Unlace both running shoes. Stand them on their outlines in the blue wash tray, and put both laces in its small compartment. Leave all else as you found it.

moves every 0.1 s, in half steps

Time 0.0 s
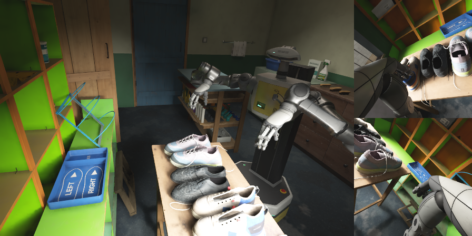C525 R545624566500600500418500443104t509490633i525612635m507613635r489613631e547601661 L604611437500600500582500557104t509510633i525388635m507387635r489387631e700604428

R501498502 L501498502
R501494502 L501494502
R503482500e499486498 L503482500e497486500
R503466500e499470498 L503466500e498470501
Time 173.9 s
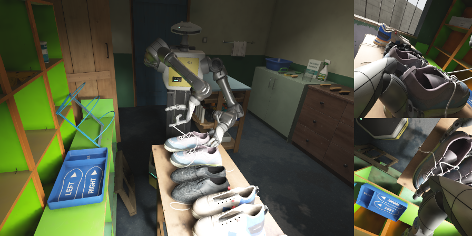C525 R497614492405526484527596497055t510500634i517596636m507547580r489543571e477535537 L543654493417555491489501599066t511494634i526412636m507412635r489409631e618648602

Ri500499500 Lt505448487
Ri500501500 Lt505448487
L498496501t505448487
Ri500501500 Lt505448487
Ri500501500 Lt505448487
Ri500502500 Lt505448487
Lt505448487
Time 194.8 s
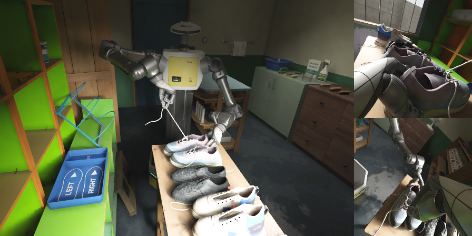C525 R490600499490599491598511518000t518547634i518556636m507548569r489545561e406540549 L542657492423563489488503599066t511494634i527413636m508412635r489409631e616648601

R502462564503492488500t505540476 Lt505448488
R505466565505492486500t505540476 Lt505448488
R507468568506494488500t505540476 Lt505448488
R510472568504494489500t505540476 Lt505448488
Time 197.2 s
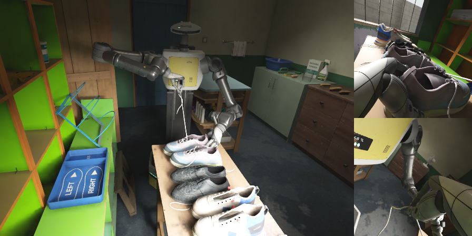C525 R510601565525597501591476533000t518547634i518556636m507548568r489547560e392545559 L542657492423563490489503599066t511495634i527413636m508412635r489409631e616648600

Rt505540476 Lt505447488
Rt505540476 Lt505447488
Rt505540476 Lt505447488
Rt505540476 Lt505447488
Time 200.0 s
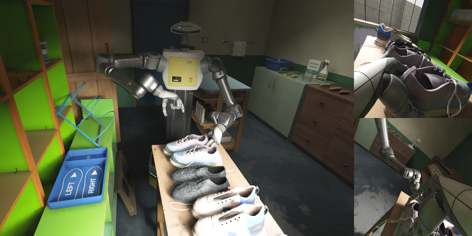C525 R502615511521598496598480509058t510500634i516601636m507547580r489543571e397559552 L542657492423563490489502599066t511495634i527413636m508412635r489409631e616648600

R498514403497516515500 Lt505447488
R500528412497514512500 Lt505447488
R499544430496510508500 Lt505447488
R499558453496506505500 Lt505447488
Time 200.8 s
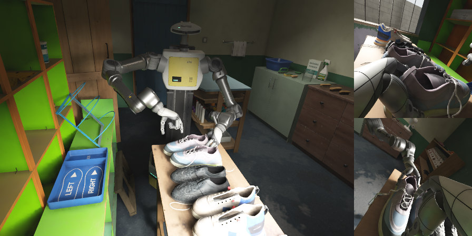C525 R501635489511599493599489498058t510500634i516601636m507547580r489543571e409568544 L542657492423563490489502599066t511495634i527413636m508412635r489409631e616648600

R501538504 Lt505447488
R501518502 Lt505447488
Lt505447488
Lt505447488
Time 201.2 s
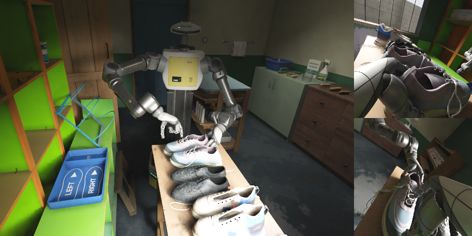C525 R501640489511599493599489498058t510500634i516601636m507547580r489543571e409571544 L542657492423563490489502599066t511495634i527413636m508412635r489409631e616648600

Lt505447488
Lt505447488
Lt505447488
Lt505447488
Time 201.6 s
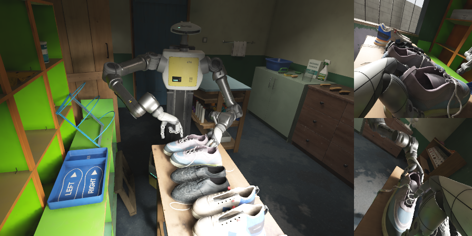C525 R501640489511599493599489498058t510500634i516601636m507547580r489543571e409571544 L542657492423563490489502599066t511495634i527413636m508412635r489409631e616648600

Lt505447488
Lt505447488
Lt505447488
Lt505447488
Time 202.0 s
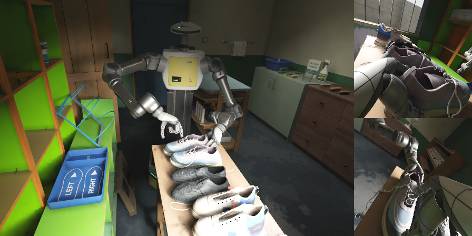C525 R501640489511599493599489498058t510500634i516601636m507547580r489543571e409571544 L542657492423563490489502599066t511495634i527413636m508412635r489409631e616648600

Lt505447488
Lt505447488
R501506502 Lt505447488
R501520502500502500500 Lt505447488
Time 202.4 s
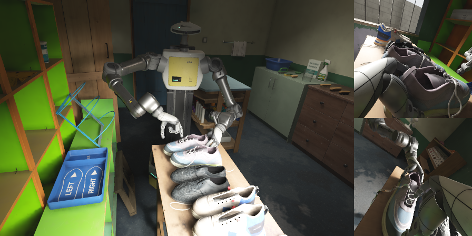C525 R501640489511599493599489498058t510500634i516601636m507547580r489543571e409571544 L542657492423563490489502599066t511495634i527413636m508412635r489409631e616648600

R503530500 Lt505447488
R503530500 Lt505447488
R501526502498500501500 Lt505447488
R498526501 Lt505447488
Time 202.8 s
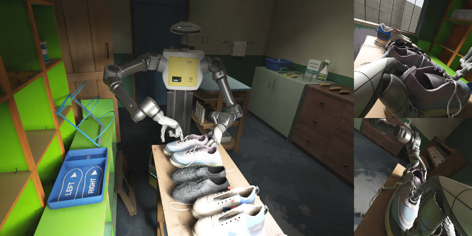C525 R502646489510599493599489498058t510500634i516602636m507547580r489543571e410574544 L542657492423563490489502599066t511495634i527413636m508412635r489409631e616648600

R500524500500500503500 Lt505447488
R500520500501500507500 Lt505448488
R503510500501500514500i500499500 Lt505448488
R506498501501500527500 Lt505448488
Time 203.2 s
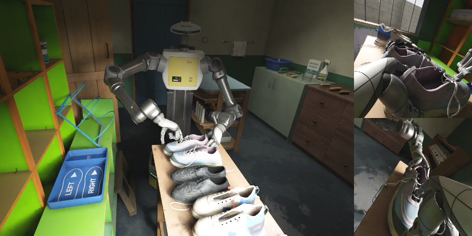C525 R501649489507599493600493498058t510500634i516602635m507547580r489543571e412574543 L542657492423563490489503599066t511495634i527413636m508412635r489409631e616648600

R506488501501502537500 Lt505448488
R506482501502502542500i501499500 Lt505448488
R504480499502500544500 L500518503t505447488
R503482498500500543500 Lt505447488
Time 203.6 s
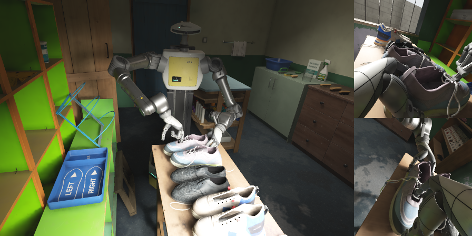C525 R501646489481598493598519497059t510500634i516604635m507547580r489543571e424558537 L542657492423563490489503599066t511495634i527413636m508412635r489409631e616648600

R503484498500500543500 Lt505447488
R504484499500500543500i501496501 L500516503t505447488
R506484498500500543500 Lt505447488
R510484500499502541500i500493501 Lt505447488
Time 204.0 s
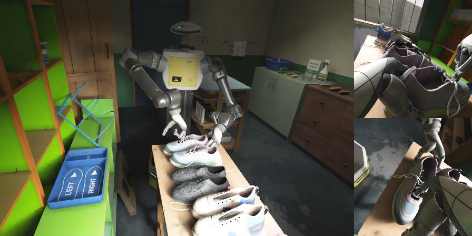C525 R502642489454588494589546497060t510500634i517607634m507547580r489543571e441547534 L542657492423563490489502599066t511495634i527413636m508412635r489409631e616648600

R511482501499502541500i500491501 Lt505447488
R513482500499500541500i500490502 Lt505447488
R513480500499498541500i500489502 Lt505447488
R513478500499496541500i499487502 Lt505447488
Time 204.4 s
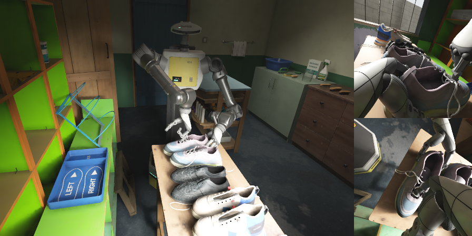C525 R504638489431572493572569497061t510500634i517609634m507547580r489543571e460543533 L542657492423563490489502599066t511495634i527413636m508412635r489409631e616648600

R513478500499496541500i499484502 Lt505447488
R506482501498498540500i499482502 Lt505447488
R497486500497502538500i500480503 Lt505447488
R489488499497504532500i501477503 Lt505447488
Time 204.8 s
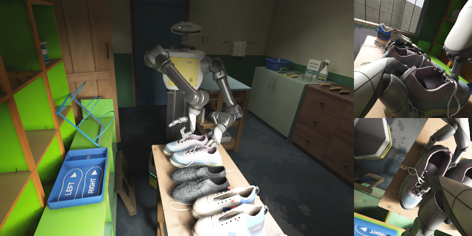C525 R505634489414550492551586497063t510500634i516613633m507547580r489543571e478544535 L542657492423562489488502599066t511494634i527413636m508412635r489409631e615648600

R480488498497504525500i500473504 Lt505448488
R479488499499504516500i501480502e513516500 Lt505447488
R480488500500504510500i501480502e500514497 Lt505447488
Lt505448488
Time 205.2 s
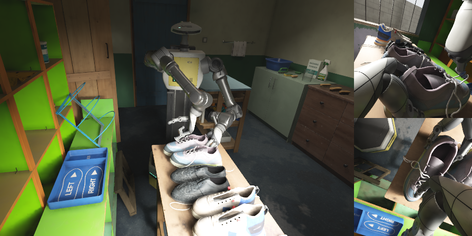C525 R502631488408539494540592495058t510500634i516602635m507547580r489543571e481546536 L542657492423562489488503599066t511495634i527413636m508412635r489409631e615648600

R490496500500502503500i501482501 Lt505447488
Lt505447488
Lt505447488
R491500502500500503500 Lt505447488
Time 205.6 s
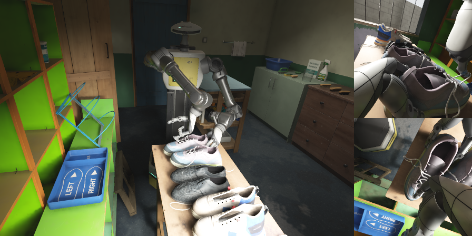C525 R502631488408538495539592494055t510500634i516596636m507547580r489543571e481546536 L542657492423562489488503599066t511495634i527413636m508412635r489409631e615648600

R490498500501500507500i501489501 Lt505448488
R489496499500502513500i501494500e513522500 Lt505448488
R482492499501502514500i501495500e505526496 Lt505448488
R473488498500502513500i500495500e489522493 Lt505447488
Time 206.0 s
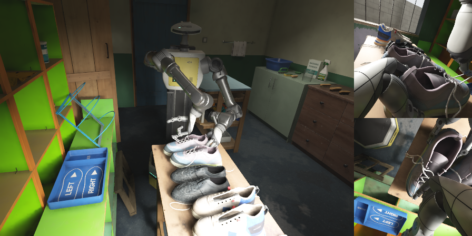C525 R500629488405532496532595494055t510500634i517597636m507547580r489543571e483548536 L542657492423562489488503599066t511495634i527413636m508412635r489409631e615648600

R465484497499504506500i500494501e471508492 Lt505447488
R462480497500504500500i500490501 Lt505447488
R465482497501504492500 Lt505447488
R472486497501502484500i500483502 Lt505448488
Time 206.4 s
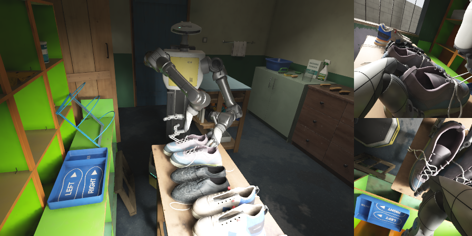C525 R495626487406533498533594493059t510500634i516605635m507547580r489543571e476547534 L542657492423562489488503599066t511494634i527413636m508412635r489409631e615648600

R484496499500500477500i500484502 Lt505448488
R495504504499498470500 Lt505447488
R501516504500498467500i500486501 Lt505447488
R500522503499498470500 Lt505448488
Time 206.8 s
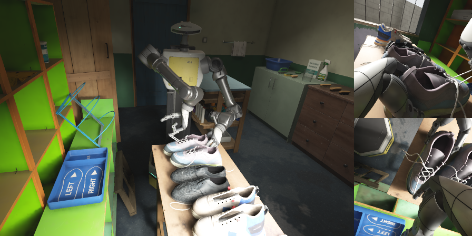C525 R494628488414550497550586493054t510500634i516594636m507547580r489543571e465543533 L542657492423562489488503599066t511494634i527413636m508412635r489409631e615648600

R492526503500498480500i500496500 Lt505448488
R486526501500498490500i500501500 Lt505447488
R482528499i500504500 Lt505447488
R482522499i500507500 Lt505448488
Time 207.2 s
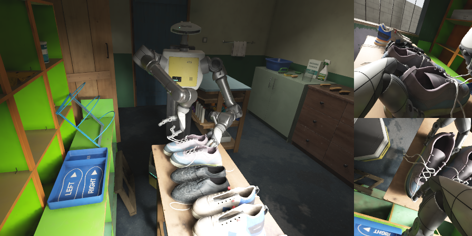C525 R492633487418558496558581494053t510500634i516592636m507547580r489543571e458545533 L542657492423563489488503599066t511495634i527413636m508412635r489409631e615648600

R487514500i500508499 Lt505448488
Ri500507499 Lt505447488
Ri500505499 Lt505447488
Ri500502500 Lt505447488
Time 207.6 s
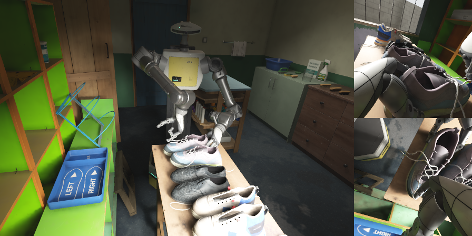C525 R491635487418558496558581494057t510500634i516601635m507547580r489543571e457546532 L542657492423563489488503599066t511495634i527413636m508412635r489409631e615648600

Rt501506500i507497500 Lt505448488
Rt503522501i507482502 Lt505448488
Rt505531501i507484502 Lt505448488
Rt505530500i505481500 Lt505447488
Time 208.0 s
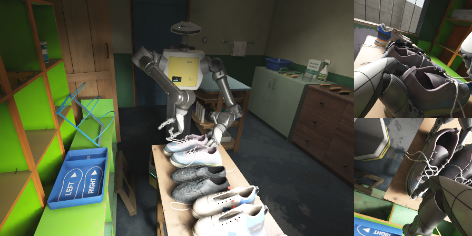C525 R491635487419558496558581494034t513519635i523591637m507547580r489543571e457546532 L542657492423563489488503599066t511495634i527413636m508412635r489409631e615648600

Rt505528497i504481498 Lt505447488
Rt504524496i501482498 Lt505447488
Ri499482497 Lt505448488
Ri498483497 Lt505448488
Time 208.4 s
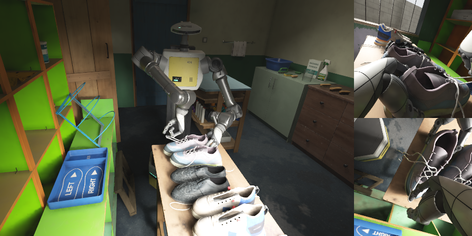C525 R492635487419558496558581494000t519550632i527580636m507547580r489543571e457546532 L542657492423562489488503599066t511495634i527413636m508412635r489409631e615648600

Ri498483496 Lt505447488
Ri497483496 Lt505447488
Ri497483495 Lt505447488
Ri497483495 Lt505447488
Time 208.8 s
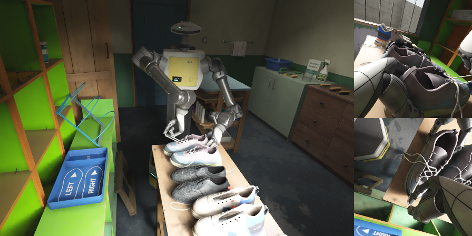C525 R492635487419558496558581494000t519552631i526570634m507547580r489543571e457546532 L542657492423562489488503599066t511495634i527413636m508412635r489409631e615648600

Ri497484494 Lt505448488
Ri497484494 Lt505447488
Ri498484493 Lt505447488
Ri498484493 Lt505447488
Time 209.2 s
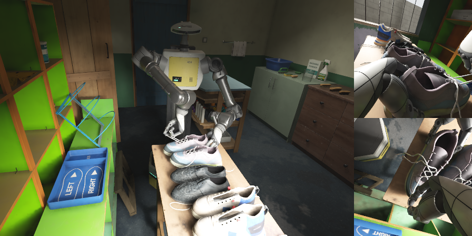C525 R492635487419558496558581494000t519551631i525565632m507547580r489543571e457546532 L542657492423562489488503599066t511495634i527413636m508412635r489409631e615648600

Ri498484493 Lt505447488
Ri497485493 Lt505448488
Ri498485492 Lt505447488
Ri498485492 Lt505447488
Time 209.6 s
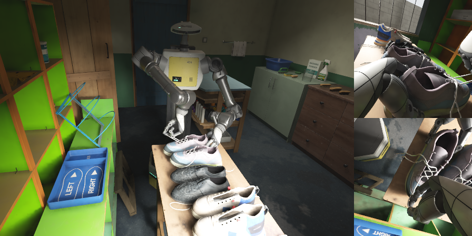C525 R491635487419558496558581494000t519550632i525561631m507547580r489543571e457546532 L542657492423562489488503599066t511495634i527413636m508412635r489409631e615648600

Ri498485492 Lt505447488
Ri497485492 Lt505447488
Ri496486492 Lt505447488
Lt505448488
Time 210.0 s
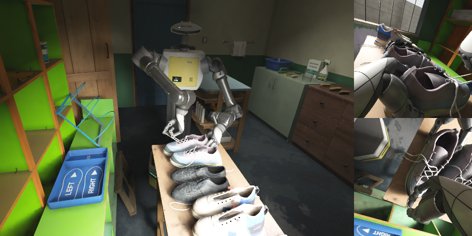C525 R491635487419558496558581494000t518547633i526558629m507547580r489543571e457546532 L542657492423562489488503599066t511495634i527413636m508412635r489409631e615648600

Ri496486492 Lt505447488
Ri497486491 Lt505447488
Ri497486491 Lt505447488
Ri494487491 Lt505447488
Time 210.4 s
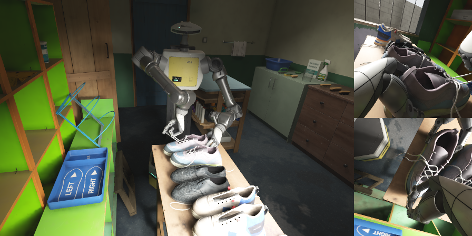C525 R491635487419558496558581494000t518547633i527552625m507547580r489543571e457546532 L542657492423562489488503599066t511495634i527413636m508412635r489409631e615648600

Lt505447488
Ri495488492 Lt505448488
Ri496488492 Lt505448488
Rt501505498 Lt505447488
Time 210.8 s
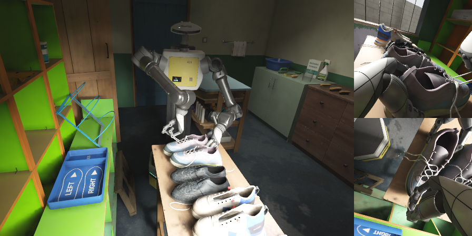C525 R491635487419558496558581494000t517543634i523549623m507547580r489543571e457546532 L542657492423562489488503599066t511495634i527413636m508412635r489409631e615648600

Rt501504499 Lt505447488
Rt501504499 Lt505447488
Lt505448488
Rt500504499 Lt505448488
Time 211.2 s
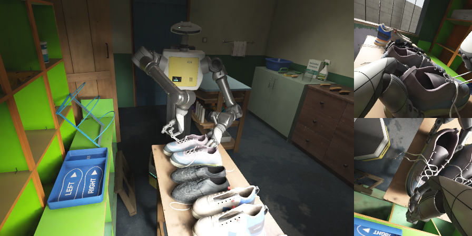C525 R491635487419558496558581494000t517541634i522546621m507547580r489543571e457546532 L542657492423562489488503599066t511495634i527413636m508412635r489409631e615648600

Lt505447488
Lt505447488
Rt501504499 Lt505447488
Lt505448488
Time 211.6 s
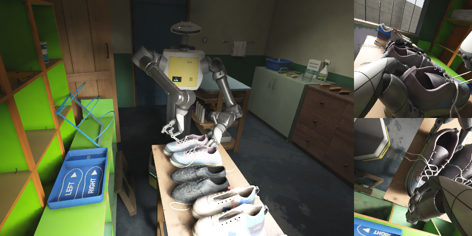C525 R491635487419558496558581494000t517540635i522545621m507547580r489543571e457546532 L542657492423562489488503599066t511495634i527413636m508412635r489409631e615648600

Lt505448488
Lt505447488
Lt505447488
Rt501504500 Lt505447488
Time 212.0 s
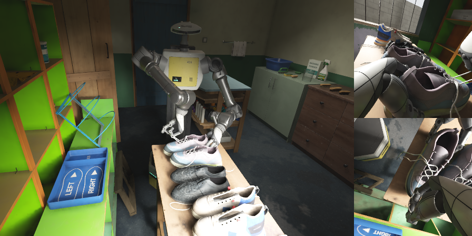C525 R491635487419558496558581494000t517540635i522545620m507547580r489543571e457546532 L542657492423562489488503599066t511495634i527413636m508412635r489409631e615648600

Lt505448488
Lt505448488
Rt501502500 Lt505447488
Lt505447488
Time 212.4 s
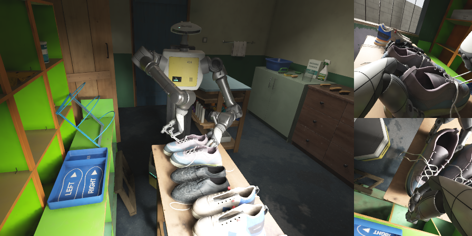C525 R491635487418558496558581494000t517539635i522545620m507547580r489543571e457546532 L542657492423562489488503599066t511495634i527413636m508412635r489409631e615648600

Lt505447488
Lt505448488
Rt502512497i499497501 Lt505448488
Rt506529489i501504505 Lt505447488
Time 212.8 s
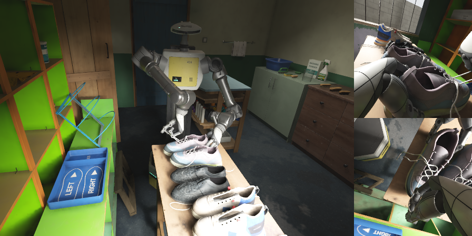C525 R491635487418558496558581494000t517539636i522544621m507547580r489543571e457546532 L542657492423562489488503599066t511495634i527413636m508412635r489409631e615648600

Lt505447488
Ri500504504 Lt505447488
Ri499500502 Lt505448488
Ri499498501 Lt505448488
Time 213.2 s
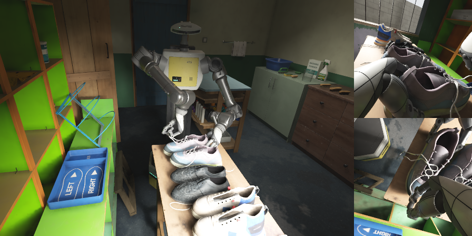C525 R491635487419558496558581494000t518549633i525555629m507547580r489543571e457546532 L542657492423563489488503599066t511495634i527413636m508412635r489409631e615648600

Rt505521490i499498502 Lt505448488
Rt506525485i499498501 Lt505447488
Rt506528482i499499502 Lt505447488
Rt507530481i499500502 Lt505448488
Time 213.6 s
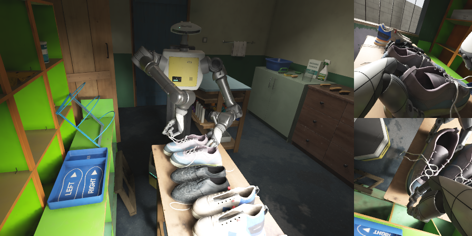C525 R491635487419558496558581494000t519551632i525558631m507547580r489543571e457546532 L542657492423563489488503599066t511495634i527413636m508412635r489409631e615648600

Rt507531479 Lt505448488
Rt507528477i499497501 Lt505448488
Ri498493500 Lt505447488
Rt505520482 Lt505447488
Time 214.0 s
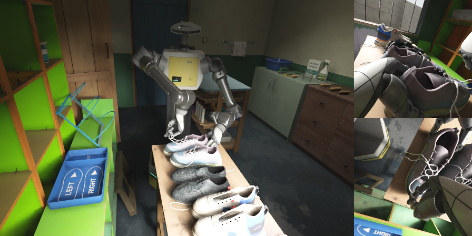C525 R491635487419558496558581494000t523569621i527573638m507547580r489543571e457546532 L542657492423563489488503599066t511495634i527413636m508412635r489409631e615648600

Rt504516485 Lt505448488
Rt504516484 Lt505448488
R497496500502500499500t504516483i498487497 Lt505448488
R486488498502500496500 Lt505447488
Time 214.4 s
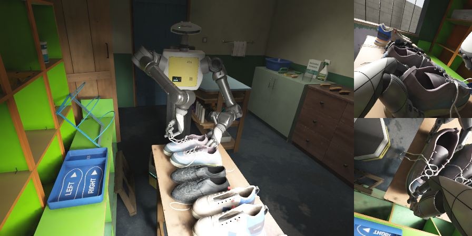C525 R491635487419558496558581494000t523569620i527575638m507547580r489543571e457546532 L542657492423563489488503599066t511495634i527413636m508412635r489409631e615648600

R472478497499500493500t503514488 Lt505447488
R464472495498500491500t502511492 Lt505447488
R462472497501498492500t502508495 Lt505447488
R461472495501498492500t501504498 Lt505448488
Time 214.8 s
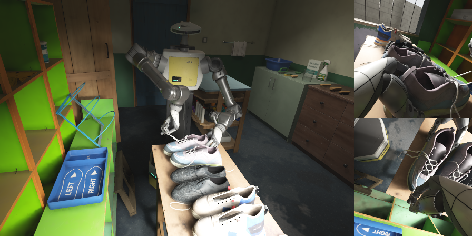C525 R484630486422562495563578495000t523569619i527575638m507548580r489543571e448542534 L542657492423563489488503599066t511495634i527413636m508412635r489409631e615648600

R458472495501500492500t500501500 Lt505448488
R451470492500500490500t500500501 Lt505447488
R454476493 Lt505447488
R472486497 Lt505447488
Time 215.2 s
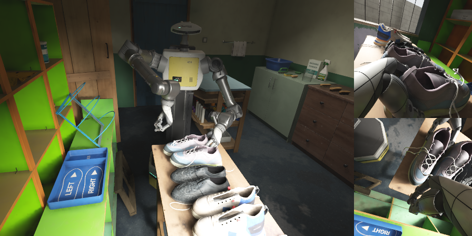C525 R476625485426567495567574495000t522566622i527572638m507548580r489543571e438539536 L542657492423563490489502599066t511494634i527413636m508412635r489409631e616648600

R496498501502500499500 Lt505448488
Rt501504499 Lt505448488
Rt501505498 Lt505447488
Rt501507497 Lt505447488
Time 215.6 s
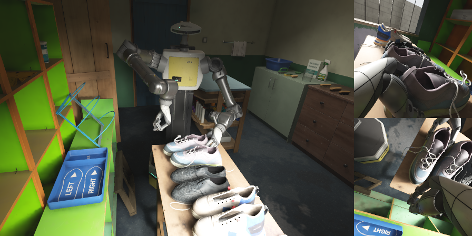C525 R475625485426568495568573495000t522566622i527572638m507547580r489543571e437539536 L542657492423563490489502599066t511495634i527413636m508412635r489409631e616648600

R494498499t502508496 Lt505447488
R480490498499500496500 Lt505448488
R461482495500498490500 Lt505448488
R437474491499498486500t502508496 Lt505447488
